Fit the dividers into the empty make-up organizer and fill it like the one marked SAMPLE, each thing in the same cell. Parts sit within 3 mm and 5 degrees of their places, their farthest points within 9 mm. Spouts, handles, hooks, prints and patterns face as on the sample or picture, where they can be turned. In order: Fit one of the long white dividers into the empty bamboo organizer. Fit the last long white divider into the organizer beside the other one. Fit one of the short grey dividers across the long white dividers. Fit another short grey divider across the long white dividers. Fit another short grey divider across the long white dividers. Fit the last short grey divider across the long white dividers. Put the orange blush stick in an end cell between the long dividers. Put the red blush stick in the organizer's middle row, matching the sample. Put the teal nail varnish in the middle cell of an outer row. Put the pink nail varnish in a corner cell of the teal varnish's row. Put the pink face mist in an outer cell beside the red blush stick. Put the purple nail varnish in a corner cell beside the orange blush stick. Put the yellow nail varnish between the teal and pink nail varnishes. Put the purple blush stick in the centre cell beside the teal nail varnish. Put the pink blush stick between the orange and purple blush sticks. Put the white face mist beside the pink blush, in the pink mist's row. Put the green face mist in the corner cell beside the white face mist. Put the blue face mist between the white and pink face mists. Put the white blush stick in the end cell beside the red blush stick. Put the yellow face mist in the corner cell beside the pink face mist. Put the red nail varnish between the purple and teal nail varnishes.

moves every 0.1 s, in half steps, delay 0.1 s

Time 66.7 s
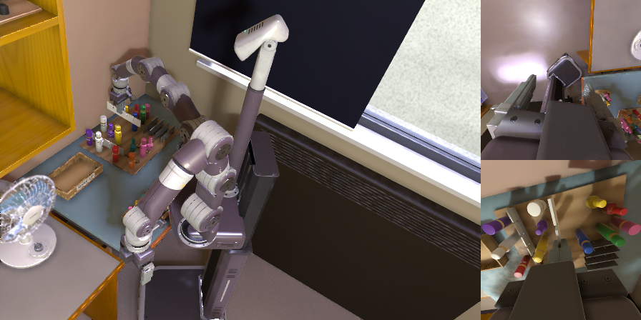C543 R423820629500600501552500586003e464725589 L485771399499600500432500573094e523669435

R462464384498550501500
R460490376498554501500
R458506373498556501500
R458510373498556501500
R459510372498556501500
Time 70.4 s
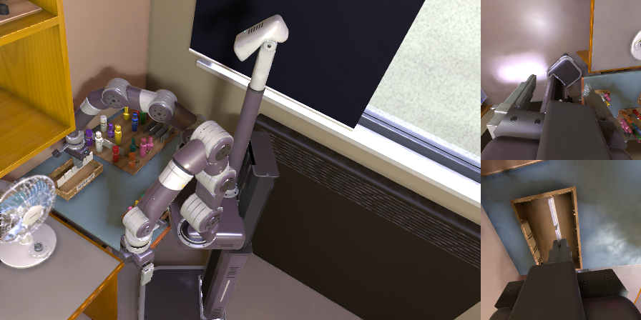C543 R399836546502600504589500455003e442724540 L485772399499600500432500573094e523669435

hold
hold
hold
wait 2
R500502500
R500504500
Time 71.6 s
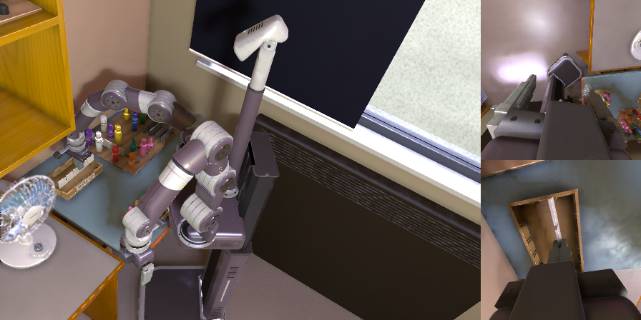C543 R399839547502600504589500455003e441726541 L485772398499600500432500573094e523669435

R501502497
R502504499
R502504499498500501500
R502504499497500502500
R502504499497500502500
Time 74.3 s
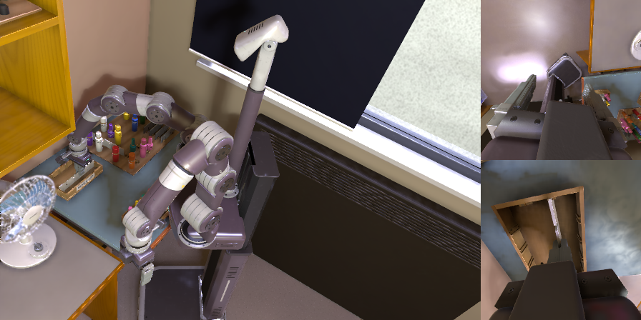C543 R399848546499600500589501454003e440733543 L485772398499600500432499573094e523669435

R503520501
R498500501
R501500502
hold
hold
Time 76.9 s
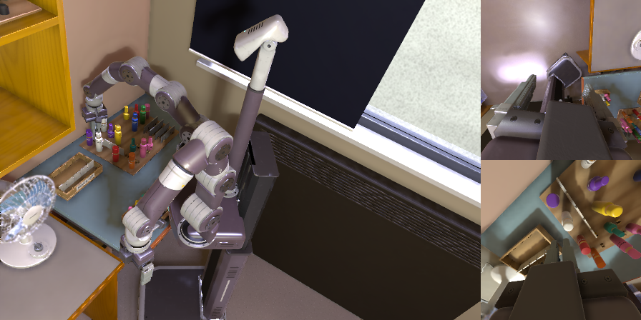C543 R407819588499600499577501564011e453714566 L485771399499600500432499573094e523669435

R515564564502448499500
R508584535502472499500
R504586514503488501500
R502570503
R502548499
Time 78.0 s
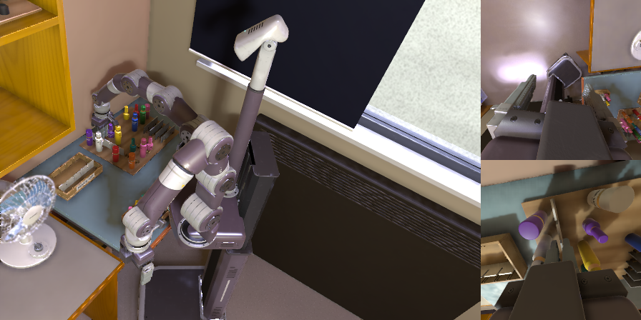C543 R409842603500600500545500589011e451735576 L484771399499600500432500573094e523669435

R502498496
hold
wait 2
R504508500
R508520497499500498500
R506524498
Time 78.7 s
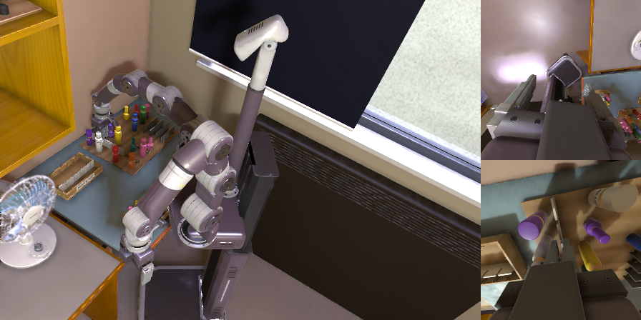C543 R409842603500600500545500589011e451735576 L485771399499600500432500573094e523669435

R503520501
R502512499
R502502499
hold
R503498498501500502489
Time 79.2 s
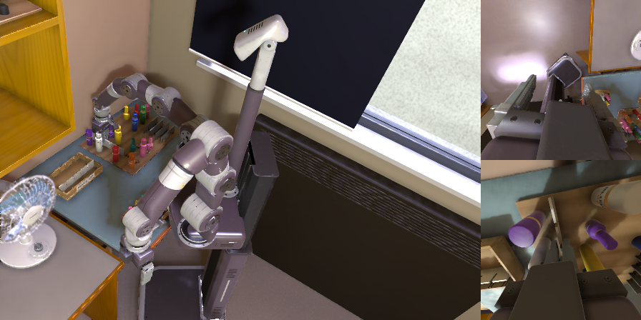C543 R410847603501600500545500589011e451740577 L484771399499600500432500573094e523669435

hold
hold
hold
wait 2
R502478499
R502456499
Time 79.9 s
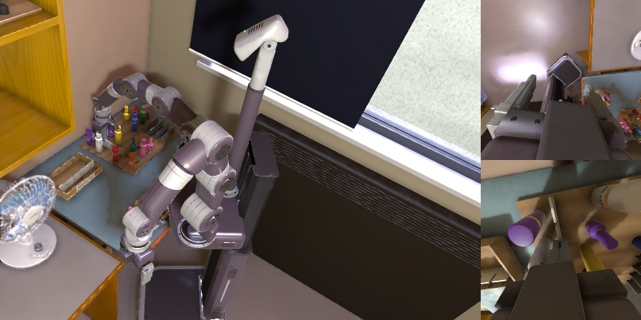C543 R410847603500600500545500589003e451739577 L484771399499600500432500573094e523669435

R502426499
R503402498
R502384496
R501378490499504498500
R490390466499522498500
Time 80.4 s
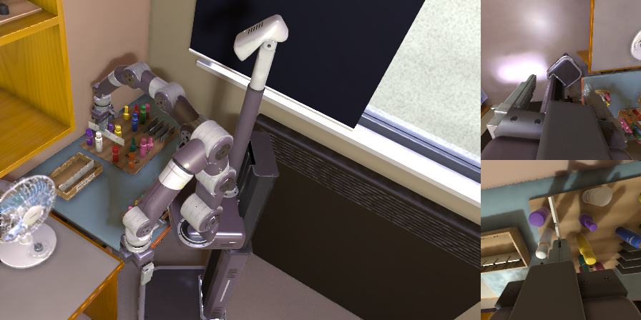C543 R410827603499600500545500589003e454723575 L485771399499600500432500573094e523669435

R478412438499542498500
R465456411500562500500
R457500395498574501500
R453526388498578501500
R453536388498578501500
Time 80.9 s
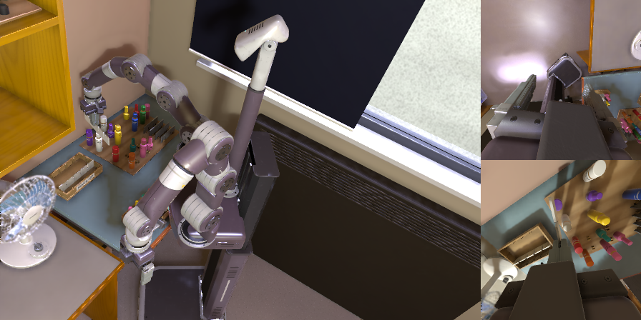C543 R403811586500600500578500563003e453710563 L485772399499600500432500573094e523669435

R456540389501576502500
R458542389501576502500
R457540390504576502500
R456540393505576504500
R461538404505568504500
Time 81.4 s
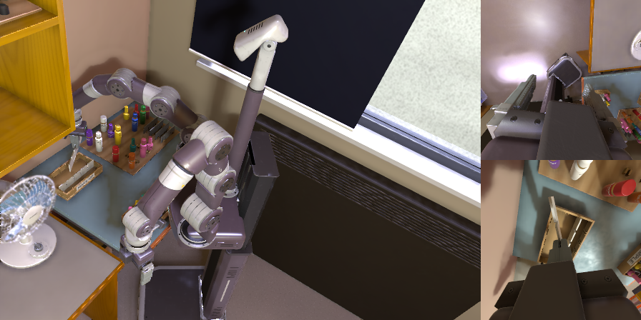C543 R391821557502600502600499498003e444719547 L485771399499600500432500573094e523669435

R468536419504556502500
R479530445501538502500
R489526467499522503500
R494514487499510503500
hold
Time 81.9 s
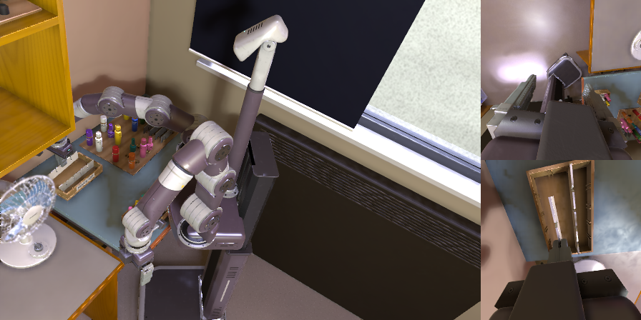C543 R384830539502600505590500456003e439731535 L484772398499600500432500573094e523669435

hold
hold
hold
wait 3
R507500512
R513502525
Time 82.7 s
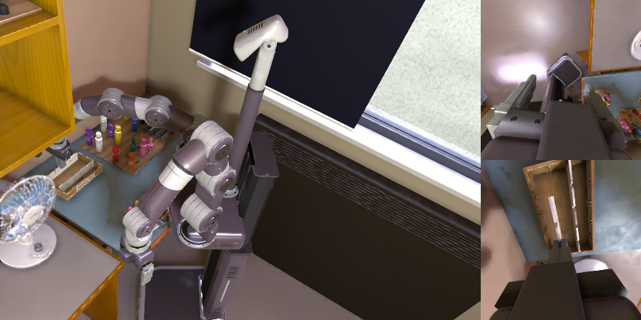C543 R384831538502600505589501454003e438732535 L485772398499600500432500573094e523669435

R519502533
R521502537
R520504539
R521506537
R514508526
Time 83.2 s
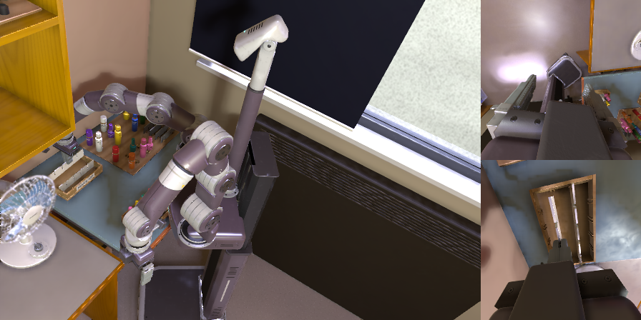C543 R388833548502600505589501454003e439730540 L485772398499600500432500573094e523669435

R510512512
R505510504500498500500
hold
hold
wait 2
R500500500
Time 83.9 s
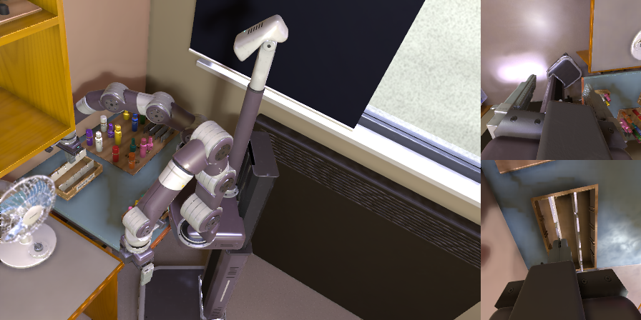C543 R390835550502600505589501455003e440730542 L484772398499600500432500573094e523669435

R500504500500502500500
R502504499
R502504499
R502502499
R502502499
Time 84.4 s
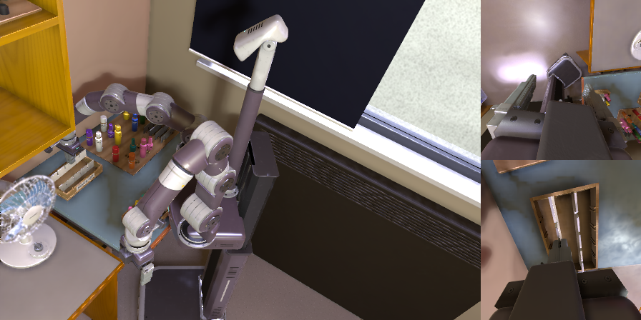C543 R389836550502600505589500454003e439732542 L484772398499600500432500573094e523669435

hold
R502502499498500501500
R502504499
R502504499497500502500
R502504499497500502500
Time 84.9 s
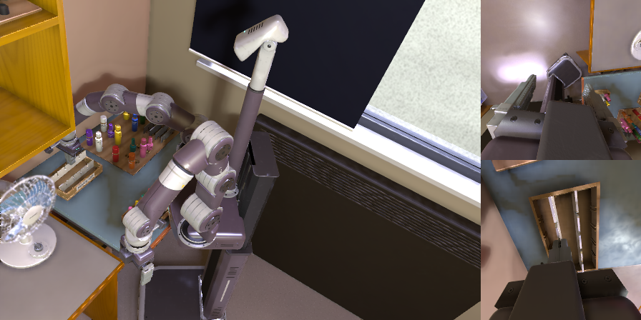C543 R389838550501600504589500454003e439732543 L485772399499600500432500573094e523669435

R502504499
R503506501498500501500
R503508501498500501500
R503510501497500502500
R503510501
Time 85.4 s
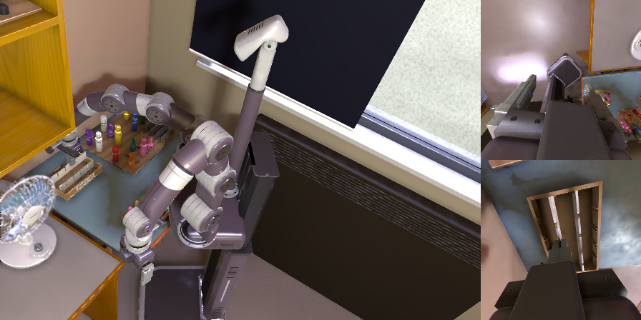C543 R389839550500600501589501454003e439733544 L485772398499600500432500573094e523669435

R503510501
R503510501
hold
hold
hold
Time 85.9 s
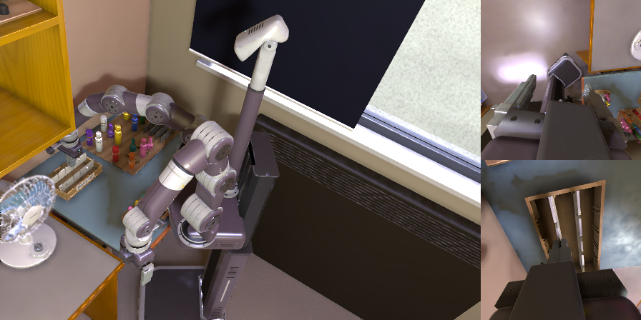C543 R389841550499600500589501454003e439735544 L485772398499600500432500573094e523669435

R503504501
R503508501
R503512501
R503514501
R503514501
R503514501
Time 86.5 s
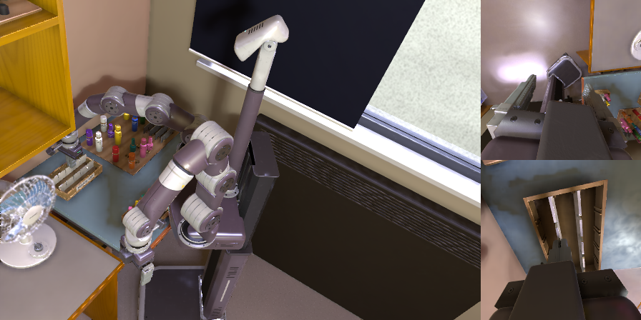C543 R389843550499600500589501454003e439736544 L485772398499600500432500573094e523669435

R503514501
R503512501
R503512501
R503514501
R503516501
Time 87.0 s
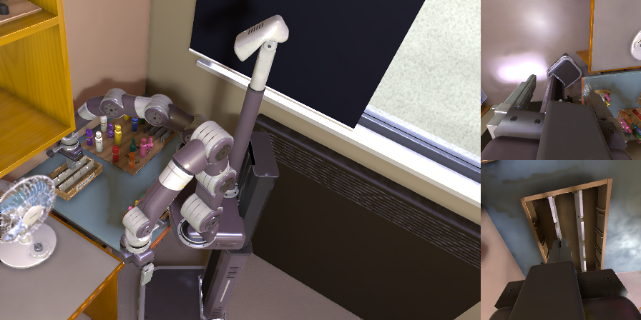C543 R389846550499600500589501454003e439739544 L485772398499600500432500573094e523669435

R503520501
hold
R500500500
hold
hold
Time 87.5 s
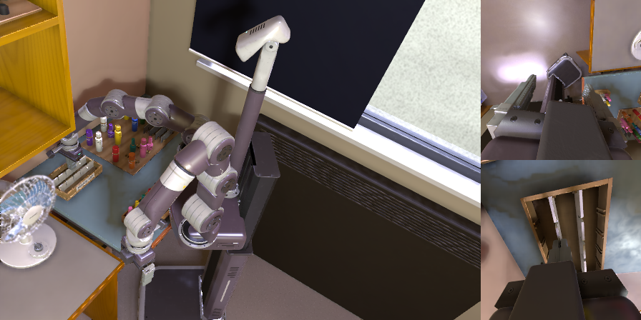C543 R389846550499600500589501454003e439739544 L485772398499600500432499573094e523669435

hold
hold
hold
R503500501498500501511
hold
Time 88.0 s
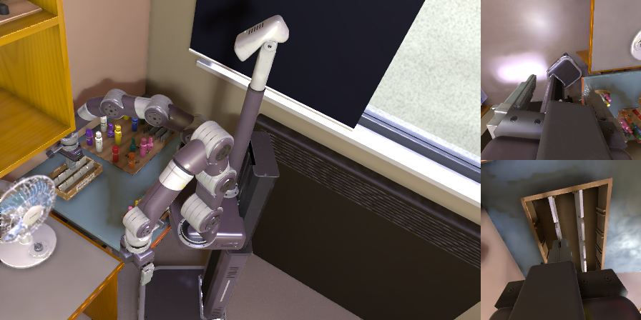C543 R389846550499600500589501454003e439739544 L485772398499600500432500573094e523669435

R504500500
hold
hold
hold
hold
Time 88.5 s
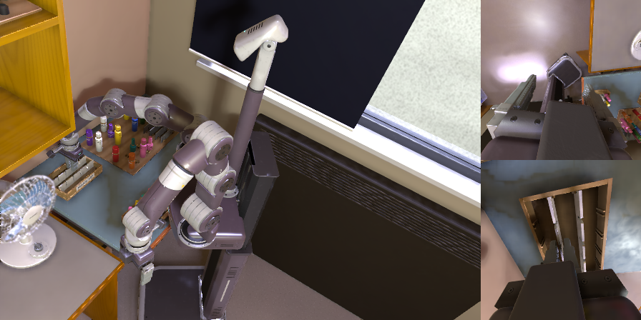C543 R390846550499600499589501454014e439739545 L485771398499600500432500573094e523669435

R501478502
R504452502502500499500
R512420511
R526404526
R549414554
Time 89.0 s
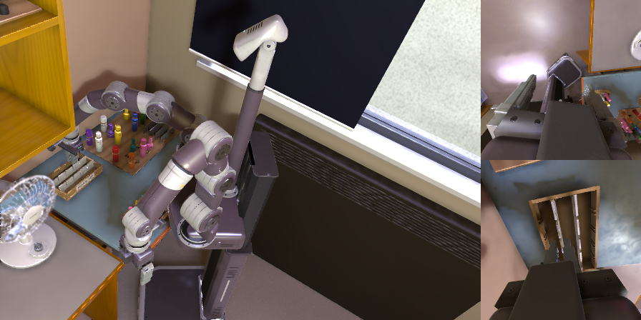C543 R391834552499600500589501454014e440730545 L484772398499600500432500573094e523669435

R570436581
R585466597
R590488604
R591500606
R592500605501500497503
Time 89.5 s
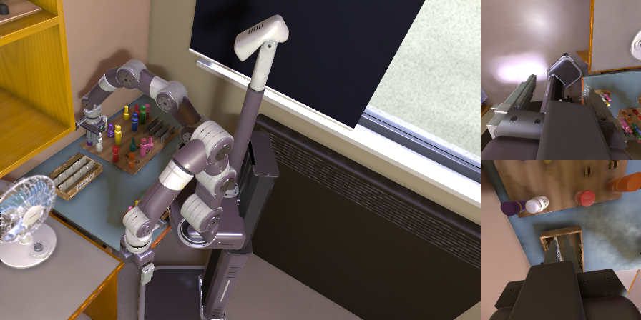C543 R410823575499600500589501454014e451713557 L485771399499600500432500573094e523669435

R594500604
R591500603
R593500607
R593500607
R592500605
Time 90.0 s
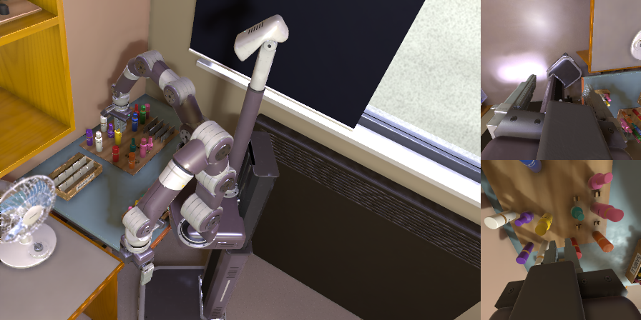C543 R432823603499600499589501454017e464710575 L485771399499600500432499573094e523669435

R592500605
R592500605
R591502603
R587514601
R582532592501500497500
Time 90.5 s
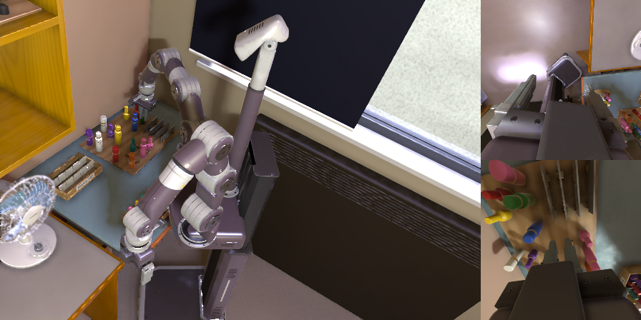C543 R455824630499600499589501454017e479712591 L485771399499600500432499573094e523669435

R565556573
R544574548
R522570524
R508552509
R502528499
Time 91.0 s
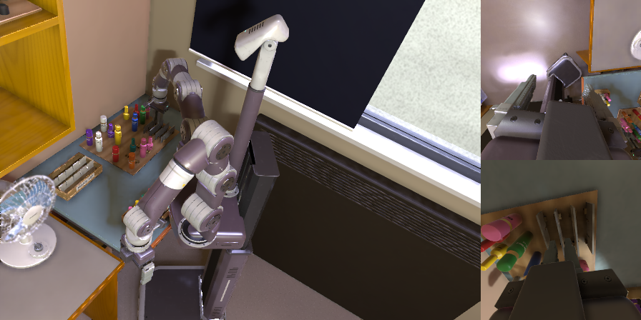C543 R467840644500600499589500454017e486728602 L485771399499600500432500573094e523669435

hold
hold
hold
hold
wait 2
R501498497
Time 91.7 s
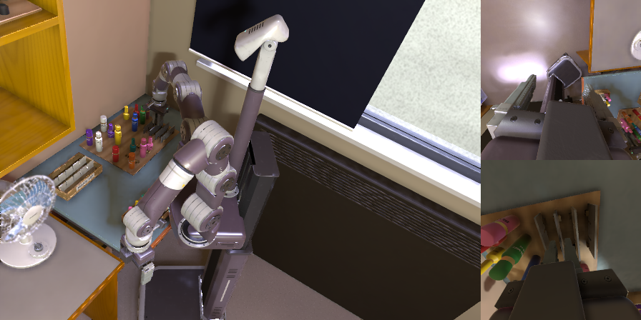C543 R467842644500600499589500454017e486731603 L485771399499600500432500573094e523669435

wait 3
R498506497502502499500
R498516497
R500524496
R501528497
R500524500
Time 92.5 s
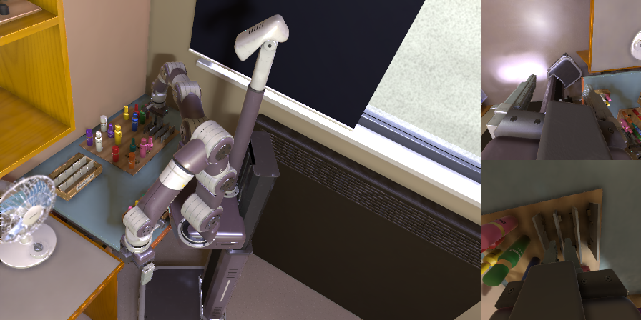C543 R467845644500600500589500454017e485734603 L485771399499600500432500573094e523669435

R502518499
R501508497501500502500
R501502497
hold
R502498499500500500483
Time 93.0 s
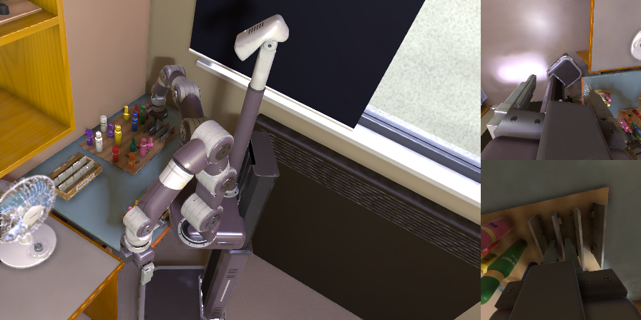C543 R467850644500600500589500454017e485738604 L485771399499600500432500573094e523669435

hold
hold
hold
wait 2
R501476497
R501450497
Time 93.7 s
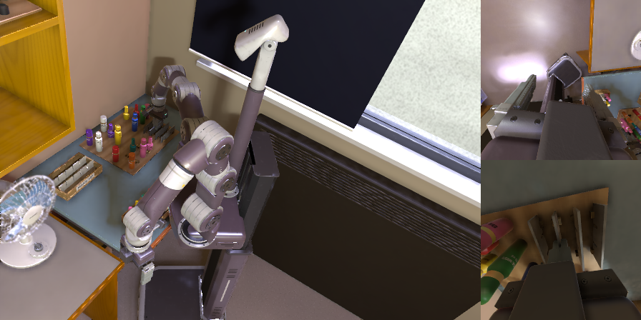C543 R467850644500600500589500454003e485738604 L485771399499600500432500573094e523669435

R497418495500498500500
R490394485500494500500
R474390459500484500500
R454404432499474498500
R435436409499466498500
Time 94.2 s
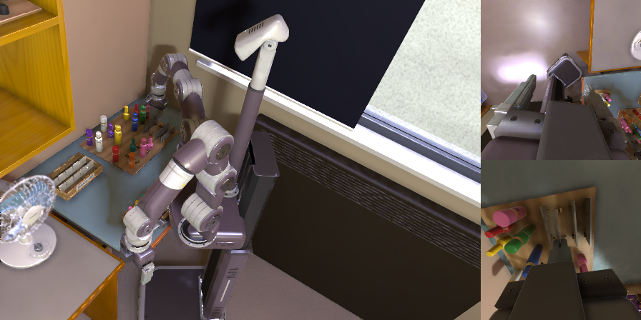C543 R464829640499600501591501459003e485719598 L485771399499600500432500573094e523669435

R424464394497460499500
R422482388497456499500
R418486386497454499500
R418488386498454501500
R421490387498456501500
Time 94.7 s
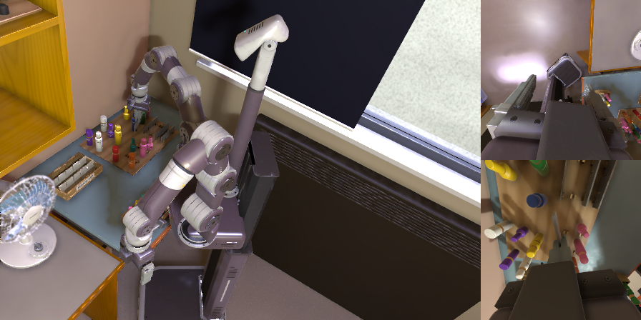C543 R445819614500600501600500493003e474706582 L485771399499600500432500573094e523669435

R421490387498456501500
R421488387498456501500
R421488387498456501500
R420490385498456501500
R418490386497456499500
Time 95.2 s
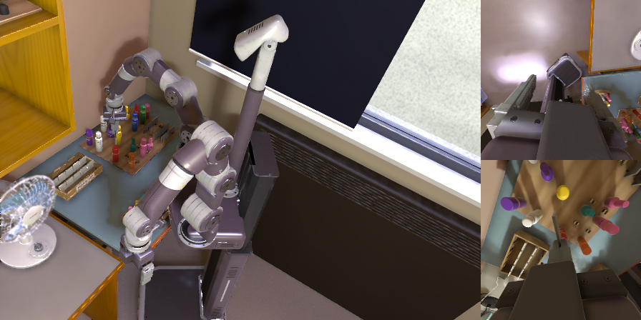C543 R425816585500600502594499533003e462703564 L485771399499600500432500573094e523669435

R419488388497456499500
R421488389498456501500
R421490387499454503500
R418492386500454507500
R421496389502456511500
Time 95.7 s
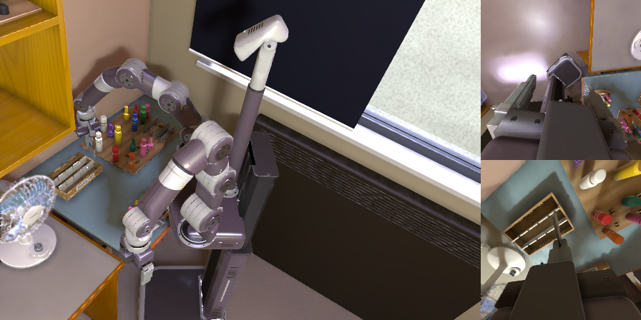C543 R404814555500600501574499568003e452706546 L484772399499600500432500573094e523669435

R427518399504460510500
R438544414504466507500
R457572440502476506500
R476586466499486503500
R489578486
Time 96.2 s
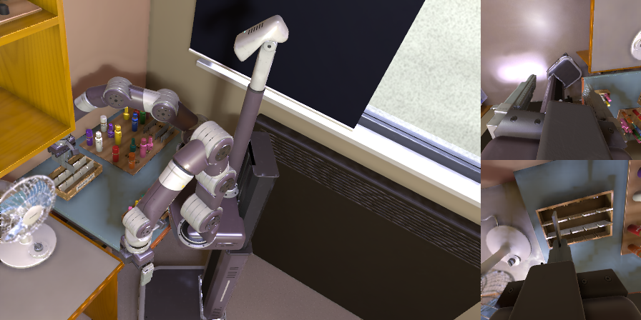C543 R387822532494600503549500587003e443719532 L485772398499600500432500573094e523669435

R497554495499498503500
R502528499
R503508501
hold
hold
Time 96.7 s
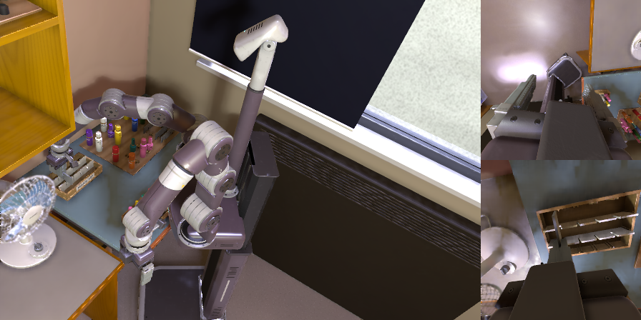C543 R385834530493600503546501589003e440729531 L485772398499600500432500573094e523669435

hold
hold
hold
R504498502
hold
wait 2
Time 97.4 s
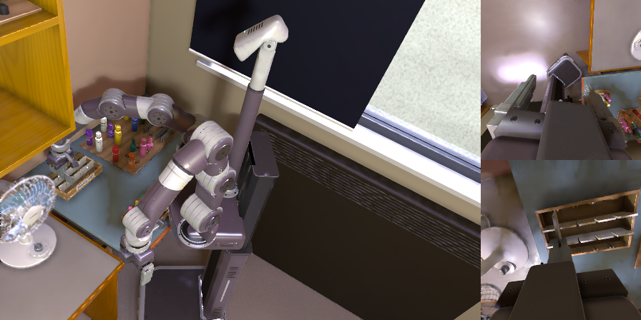C543 R386835530493600503546501589003e440729531 L485772398499600500432500573094e523669435

R502506499500498500500
R502512499
R503516501
R503514501
R501508502
hold
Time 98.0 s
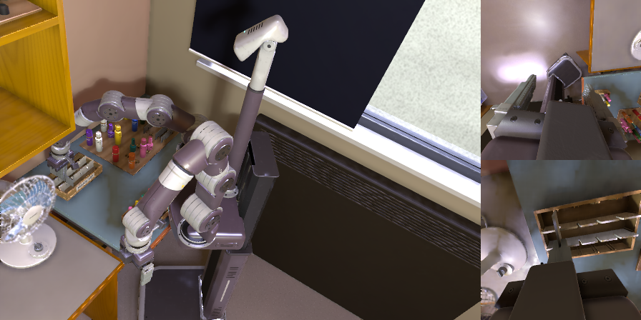C543 R386838530493600503545501589003e440731531 L485772398499600500432500573094e523669435

hold
hold
R503502501
R501506502
R501508502
R500508500
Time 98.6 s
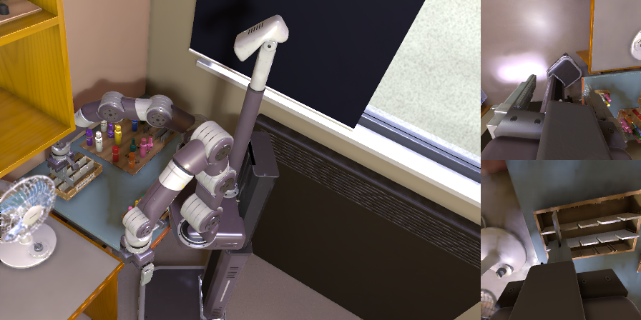C543 R386839530493600503545501589003e439732531 L485772398499600500432500573094e523669435

hold
R503504501
R503504501
R504504500
R504504500
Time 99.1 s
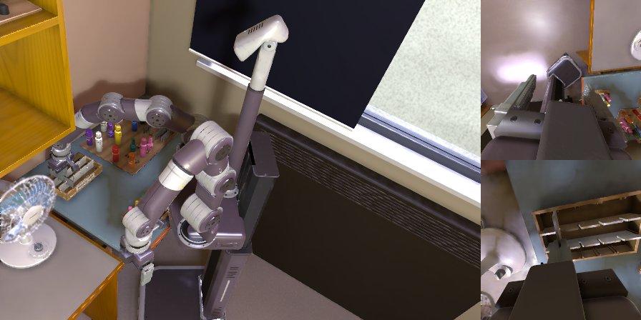C543 R386840530493600503545501589003e439733531 L485772398499600500432500573094e523669435

R504504500498500497500
R503504501497500495500
R500504500497500495500
R500506500500500496500
R501506502498500497500
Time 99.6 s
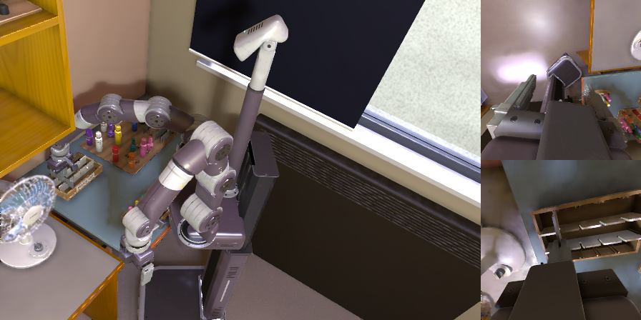C543 R386841530496600501545501589003e439735531 L485772398499600500432500573094e523669435

R501506502498500497500
R501508502
R501510502499500498500
R501510502
R501508502
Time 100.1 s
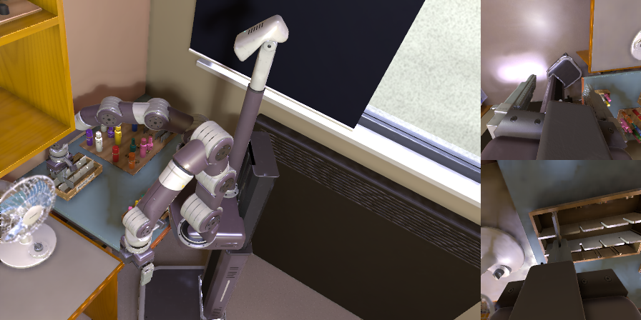C543 R386844530499600500545501589003e438739532 L485772398499600500432500573094e523669435

hold
hold
hold
R501502502
R501506502
R501510502
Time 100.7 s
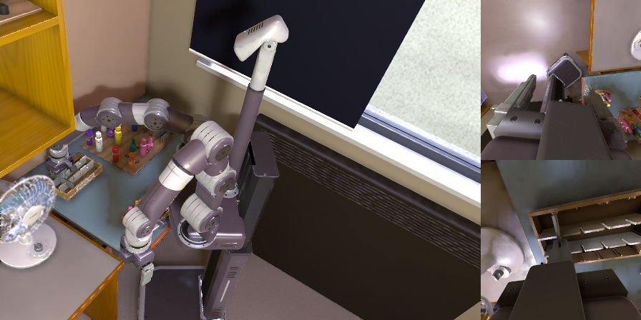C543 R386845530499600499545501589003e438740532 L485772398499600500432499573094e523669435

R501510502
R501510502
R501512502
R501512502
R501510502
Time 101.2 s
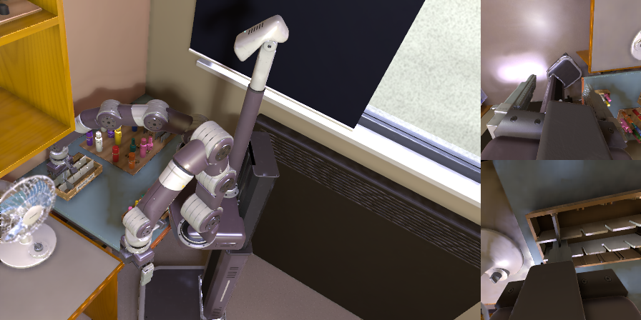C543 R386847530499600500545501589003e438743532 L485772398499600500432499573094e523669435

R501510502
R501512502
R501514502
R501518502
R501520502
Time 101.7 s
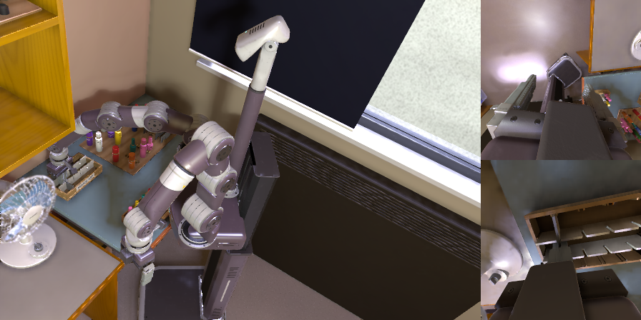C543 R386848530499600499545501589003e437745532 L485772398499600500432499573094e523669435

R498500501500500500500
R501500502
hold
hold
hold
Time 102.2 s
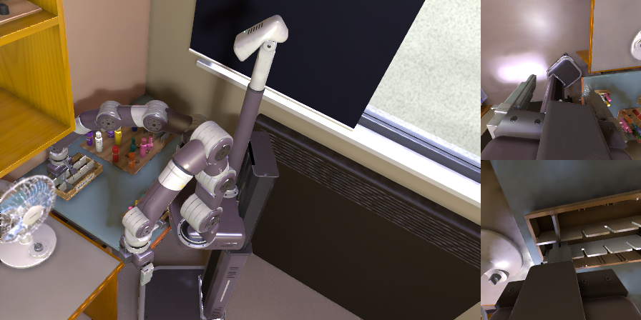C543 R385848530499600500545501589003e437744532 L484772398499600500432500573094e523669435

hold
R501498502
hold
hold
hold
R503498501500500500511
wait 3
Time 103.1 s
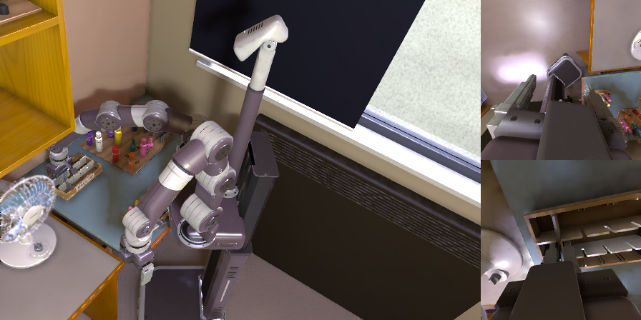C543 R386848530499600500545501589014e438744532 L485772398499600500432500573094e523669435

hold
R500498500
hold
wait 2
R503478501
R506454501
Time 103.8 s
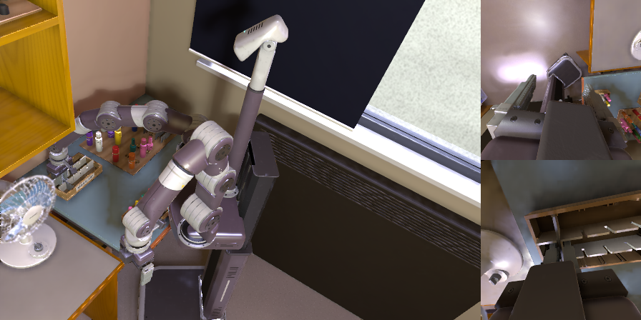C543 R385848530499600500545501589014e437744532 L485772398499600500432500573094e523669435

R510422508502504499500
R520404520502508499500
R544416550500520500500
R570444581499534498500
R585474600499542498500
